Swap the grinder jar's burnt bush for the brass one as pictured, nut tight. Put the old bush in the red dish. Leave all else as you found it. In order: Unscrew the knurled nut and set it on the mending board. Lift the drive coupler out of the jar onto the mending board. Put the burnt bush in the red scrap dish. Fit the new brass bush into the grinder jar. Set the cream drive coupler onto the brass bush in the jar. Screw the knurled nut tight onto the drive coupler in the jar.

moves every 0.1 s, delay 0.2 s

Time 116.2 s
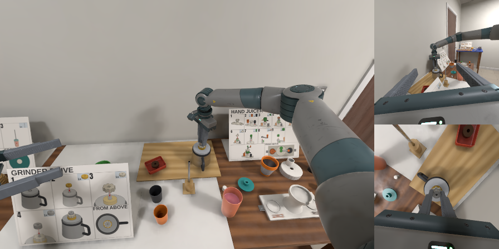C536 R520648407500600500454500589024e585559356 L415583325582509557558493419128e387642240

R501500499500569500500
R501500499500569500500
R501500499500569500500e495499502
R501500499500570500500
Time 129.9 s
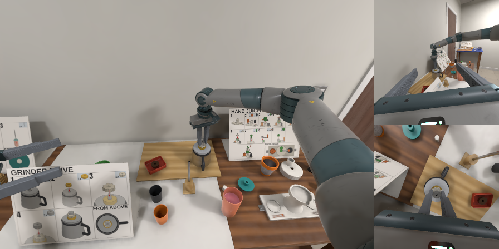C536 R520647407500600500408500462024e586560356 L415582325582509557558493419128e387642240

R501500499500573500500
R501500499500573500500
R501500499500573500500e496498501
R501500499500573500500
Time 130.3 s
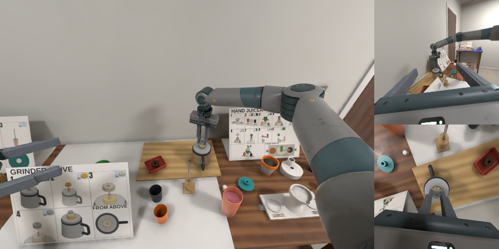C536 R520647407500600500411500546024e586558356 L415581325582509557558493419128e386641241

R501500499500573500500
R501500499500573500500
R501500499500573500500
R501500499500573500500
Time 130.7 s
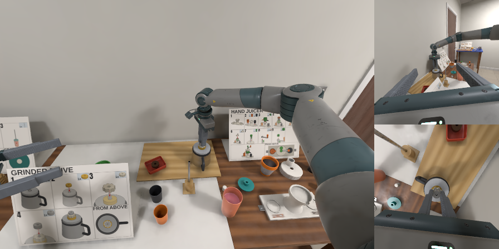C536 R520648407500600500473500596024e585559356 L415583325582509557558493419128e387642240

R501500499500573500500e495499502
R501500499500573500500
R501500499500573500500
R501501499500573500500
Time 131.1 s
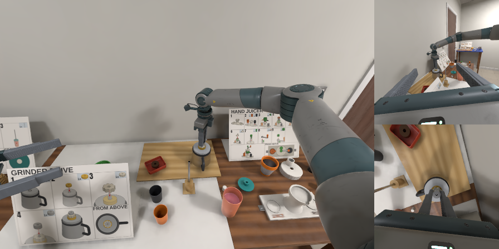C536 R520648407500600500543500590024e585559356 L415583325582509557558493419128e387642240

R501502499500573500500e496499501
R501502499500573500500
R501503499500573500500
R501504499500573500500
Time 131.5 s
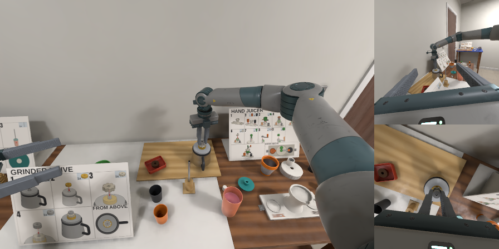C536 R520647407500600500598500520024e585557356 L415582325582509557558493419128e386641240

R501504499500571500500
R501504499500562500500e496499502
R501504499500552500500
R501504499500541500500
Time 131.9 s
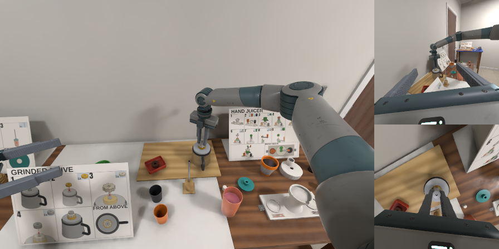C536 R520648407500600500581500442024e585557357 L415582325582509557558493419128e386642241

R501504499500534500500
R501504499500528500500
R501504499500523500500
R501504499500515500500
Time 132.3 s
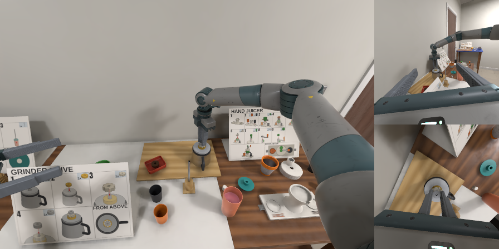C536 R520647408500600500542500409024e584556357 L415582325582509557558493419128e386641241

hold
hold
hold
hold
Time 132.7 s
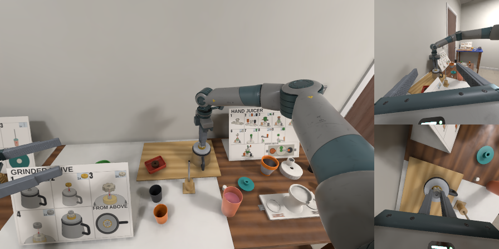C536 R520648407500600500523500403025e584556357 L415582325582509557558493419128e386641241

R501504499500506500500
R501504499500512500500
R500504499500517500500
R500504499500519500500
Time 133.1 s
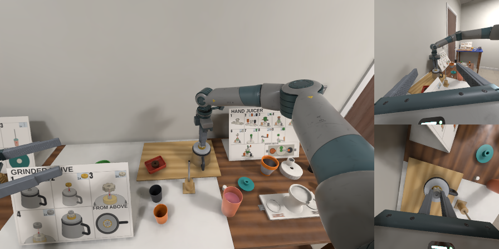C536 R520648407500600500520500402024e584556357 L415582325582509557558493419128e386641241

R500504499500519500500
R500504499500518500500
R500504499500514500500
hold
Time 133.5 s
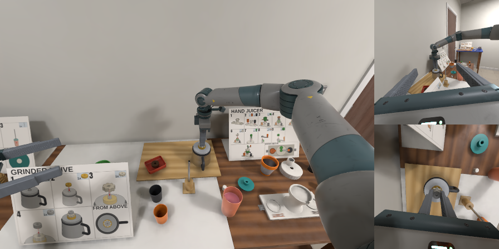C536 R520648407500600500502500400024e584556357 L415582325582509557558493419128e386641241

hold
hold
hold
R501500500500500500500
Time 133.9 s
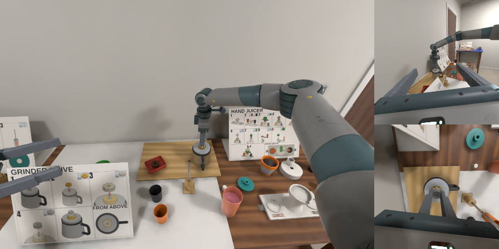C536 R520648408501600500491500400024e584556357 L415582325582509557558493419128e386641241

hold
hold
hold
R501499499
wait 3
R501499499500500500500
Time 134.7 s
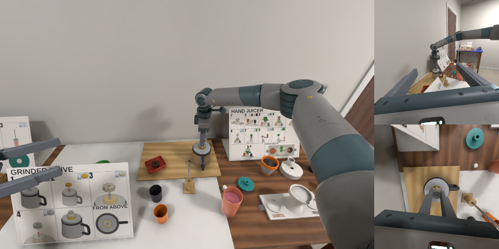C536 R520648407501600500491500400024e584556356 L415582325582509557558493419128e386641241

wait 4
R501499499500500500522
hold
hold
hold
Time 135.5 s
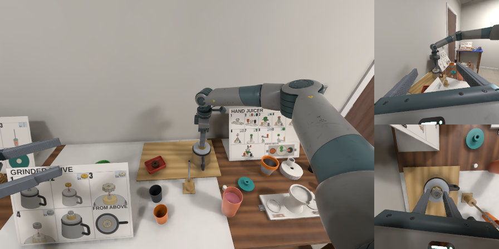C536 R520648407501600500491500400046e584556356 L415582325582509557558493419128e386641240

R499495498
R499489498
R501478497502501502503
R503466495504501503500
R507459491508500506509
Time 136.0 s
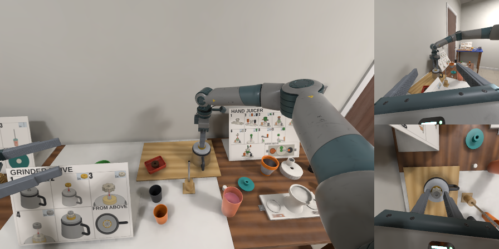C536 R520647407501600500491500400046e584555356 L415582325582509557558493419128e386641240

R510461485513500508500
R513466481517500511508
R513472479519500513500
R512476479518500513504
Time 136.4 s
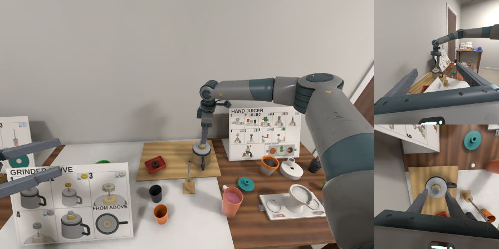C536 R522636405495600508490507401058e594549353 L415582325582509557558493419128e386641240

R509481483515500510500
R506486487511500507500
hold
R500496496
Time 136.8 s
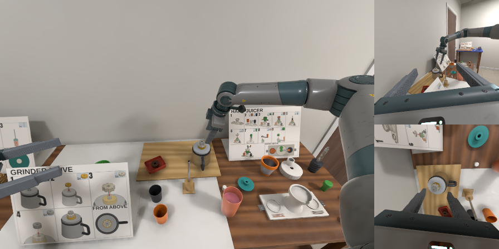C536 R525628399482594528488526404070e613548344 L414582325582509557558493419128e386641241

hold
R500499498
hold
hold
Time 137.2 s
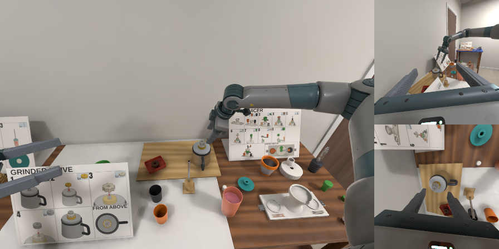C536 R526626398479592533487531406070e617549341 L414582325582509557558493419128e386641241

hold
hold
R499499499
hold
R499499498
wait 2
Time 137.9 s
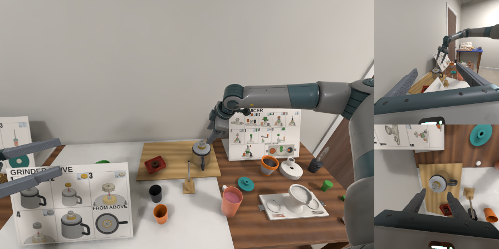C536 R526626397479592533487530406070e617549341 L415582325582509557558493419128e386641240

hold
hold
R500499499
hold
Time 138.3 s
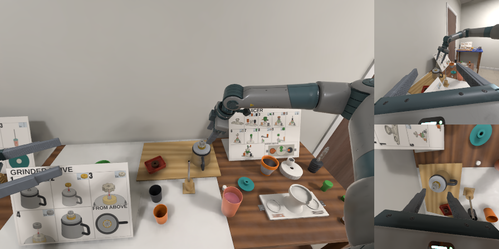C536 R526626397479592533487530406070e617549341 L415582325582509557558493419128e386641240

hold
hold
hold
hold
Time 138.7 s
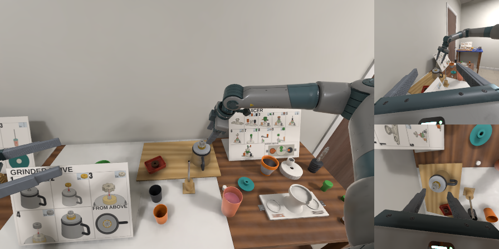C536 R526626397479592533487530406070e617549341 L415582325582509557558493419128e386641240

done
